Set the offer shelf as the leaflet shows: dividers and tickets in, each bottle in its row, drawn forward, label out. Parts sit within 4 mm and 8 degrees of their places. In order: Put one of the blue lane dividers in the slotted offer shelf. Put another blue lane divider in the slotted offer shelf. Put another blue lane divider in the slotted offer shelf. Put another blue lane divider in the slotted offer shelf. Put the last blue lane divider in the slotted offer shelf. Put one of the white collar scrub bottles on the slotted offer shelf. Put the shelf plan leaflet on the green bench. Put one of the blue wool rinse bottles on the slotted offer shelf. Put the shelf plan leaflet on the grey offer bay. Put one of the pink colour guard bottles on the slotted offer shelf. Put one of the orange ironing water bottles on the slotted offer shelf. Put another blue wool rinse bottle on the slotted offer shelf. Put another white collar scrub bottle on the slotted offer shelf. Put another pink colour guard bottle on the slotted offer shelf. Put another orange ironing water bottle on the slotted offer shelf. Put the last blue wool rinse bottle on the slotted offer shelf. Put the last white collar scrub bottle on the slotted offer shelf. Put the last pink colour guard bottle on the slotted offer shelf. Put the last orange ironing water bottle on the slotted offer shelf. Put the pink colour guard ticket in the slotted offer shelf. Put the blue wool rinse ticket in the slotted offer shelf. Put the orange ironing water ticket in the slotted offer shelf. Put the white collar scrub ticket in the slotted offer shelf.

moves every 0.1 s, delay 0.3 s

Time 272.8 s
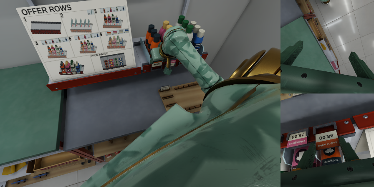C556 R522610374486585551403500475055e580597307 L381530227500600500459500409110e392502161 E459556

R500504499
R501504499
R501504500
R500505500
R500505500
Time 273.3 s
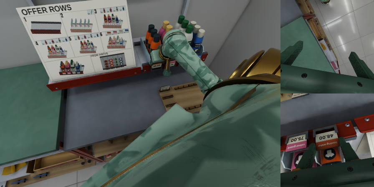C556 R522612374486585551403500475055e580598305 L381530227500600500459500409110e392502161 E459556

R500504500
R500503499
hold
hold
hold
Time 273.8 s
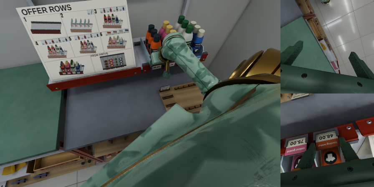C556 R522615374486585551403500475055e581599304 L381530227500600500459500409110e392502161 E459556

R500500500500500500510
R500500500500500500505
hold
hold
R501496497
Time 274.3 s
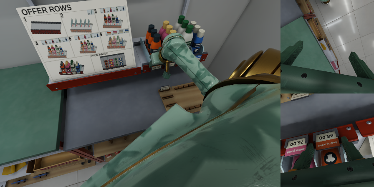C556 R522615374486585551403499475065e581599304 L381530227500600500459500409110e392502161 E459556

R502489492
R504491489
R507502490
R511516492
R514528493
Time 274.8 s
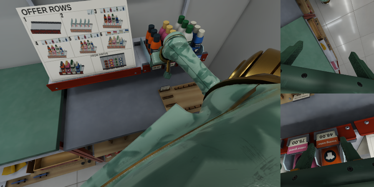C556 R523612372486585551403499475060e581598304 L381530227500600500459500409110e392502161 E459556

R518539492500500500510
R522547491
R523550490501500500500
R522547491
R517538494
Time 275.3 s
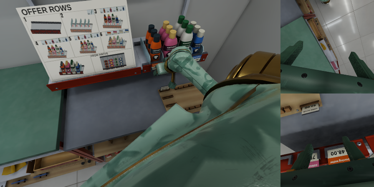C556 R530626367486585551403499475070e587599293 L381530227500600500459500409110e392502161 E459556

R511528497
R505517498
R502507499
hold
hold
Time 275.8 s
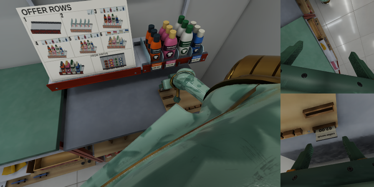C556 R539647364486585551403500474070e592598279 L381530227500600500460500409110e392502161 E459556

R499505501
R499511502
R499513502
R499511502
R499506501
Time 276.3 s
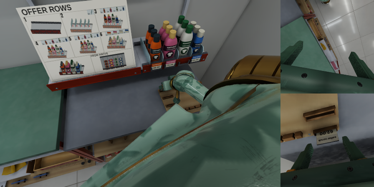C556 R539650364486585551403500474070e592598279 L381530227500600500459500409110e392502161 E459556

hold
R500500499
hold
R500500500500500500460
R500500500500500500460
R500499500500500500460
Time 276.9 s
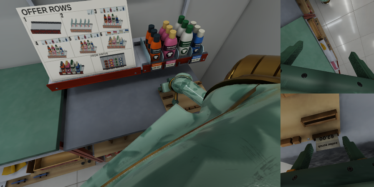C556 R539654365486585551403500474070e590599279 L381530227500600500459500409110e392502161 E459556

R500500500500500500490
R500498500500500500490
R500491500500500500490
R500484501
R503478502
R508474505
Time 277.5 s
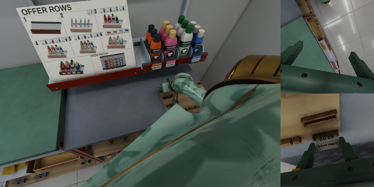C556 R539653365487585551403500474055e590599279 L381530227500600500459500409110e392502161 E459556

R515468510
R521460515
R525457517
R526455519
R526455519
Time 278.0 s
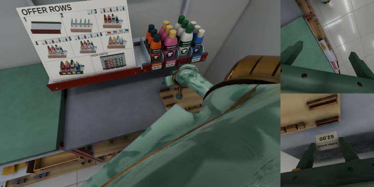C556 R544638368486585551403500475055e597593284 L381530227500600500459500409110e392502161 E459556

R525457518
R521462516
R517471514
R511482513
R505492512
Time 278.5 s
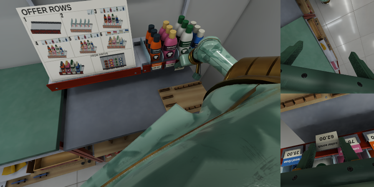C556 R558614378486585551403500475055e606581292 L381530227500600500459500409110e392502161 E459556

R502496508
hold
hold
hold
R500501500
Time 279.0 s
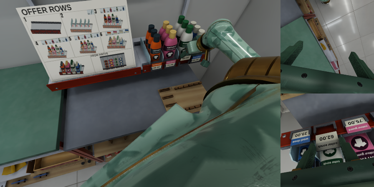C556 R562608383487585551403500475055e608578296 L381530227500600500459500409110e392502161 E459556

R499503501
R500503502
R500503502500499500500
R500504501
R500504500
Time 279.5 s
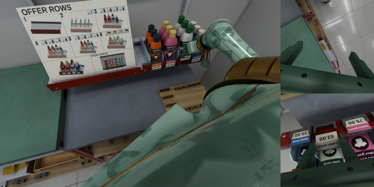C556 R562608384487585551403500475055e607578296 L381530227500600500459500409110e392502161 E459556

R500505500
R501505500
R501504500
R500505499
R500505499
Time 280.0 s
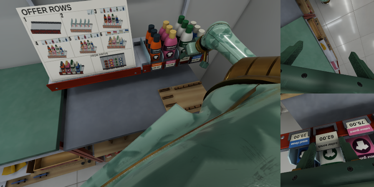C556 R562611384486585551403500474055e607579296 L381530227500600500459500409110e392502161 E459556

R500504500
R500504500
R500504500
R500504500
R500505500
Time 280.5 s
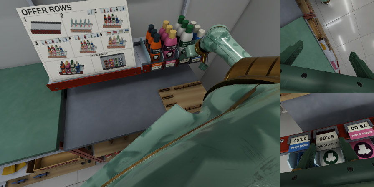C556 R562613384486585551403500474055e606580295 L381530227500600500459500409110e392502161 E459556

hold
R500501500
hold
R500501500499500500500
hold
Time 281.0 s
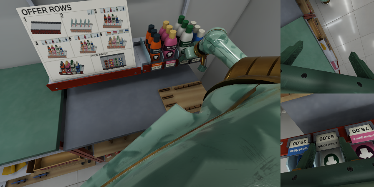C556 R562615384486585551403500474055e606581295 L381530227500600500459500409110e392502161 E459556

hold
R500501500500500500510
R500501500500500500505
hold
hold
R501497497
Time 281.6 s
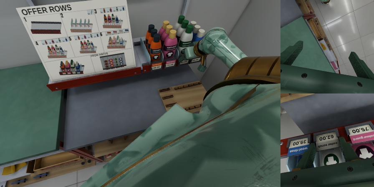C556 R562616384487585551403501474064e606581295 L381530227500600500459500409110e392502161 E459556

R502490492
R506488488
R513493485
R521499482
R529502477
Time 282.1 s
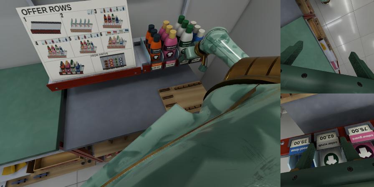C556 R562613382487585551403501474060e607580292 L381530227500600500459500409110e392502161 E459556

R534504475500500500510
R535504475
R530503479500501500500
R522502485e498502476
R514502491
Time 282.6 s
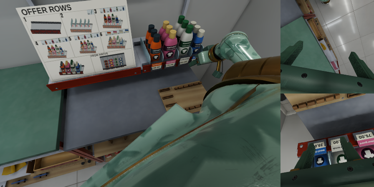C556 R577613370486585551403500474070e609580274 L381530227500600500459500409110e392502161 E459556

R506501496
hold
hold
hold
hold
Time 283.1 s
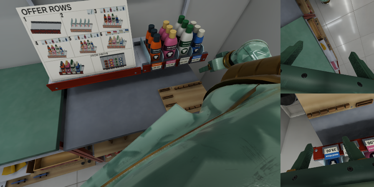C556 R585614364487585551403500475070e609580267 L381530226500600500459500409110e392502161 E459556

hold
hold
hold
hold
hold
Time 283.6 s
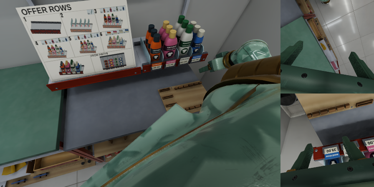C556 R585614364487585551403500475070e609580267 L381530227500600500459500409110e392502161 E459556

hold
hold
hold
hold
hold
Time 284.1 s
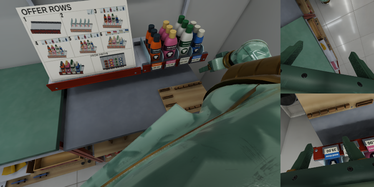C556 R585614364487585551403500475070e609580267 L381530227500600500459500409110e392502161 E459556

done
